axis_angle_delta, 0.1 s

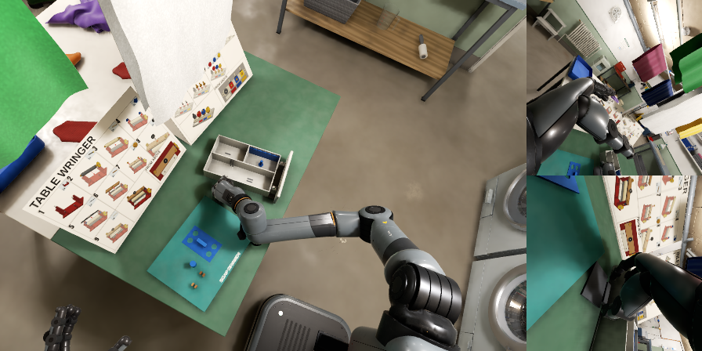R 548 -416 29, 8 -62 -78, 100 0 10, 33, tips 17 13 123, 27 80 125, 6 44 75, -13 41 67. L 602 36 415, -2 -100 4, -99 2 11, 96, tips 17 13 122, 29 -106 124, 6 -107 125, -18 -107 121. Camera 415 -87 1000, 4 -40 -92, -93 -35 12

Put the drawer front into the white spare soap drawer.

right position: 0.0 -0.8 -1.0; rotation: 0.45 -0.69 0.57 0.1; gripper: 2.5; thumb: 0.0 0.6 0.0; index: 0.0 -0.5 0.0; middle: 0.0 0.0 0.0; ring: 0.0 0.0 0.0
left position: 0.0 0.0 0.0
